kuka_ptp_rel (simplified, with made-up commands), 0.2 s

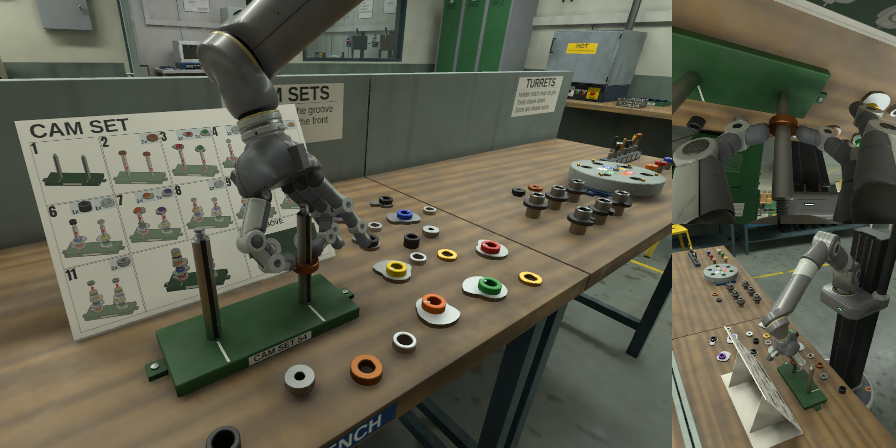R joints -23 47 -1 76 -22 96 76, 562 234 92, -40 -5 -91, 7 -100 3, 32, tips 0 -30 158, 30 94 176, 0 25 160, -30 94 177. Torso joints 768. Camera 206 516 362, 65 -63 -43, -68 -73 3

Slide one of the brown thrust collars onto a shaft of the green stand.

PTP_REL {A1 0.30, A2 4.75, A3 0.06, A4 -3.40, A5 -0.54, A6 2.35, A7 -1.39}
GRIP(16.7)
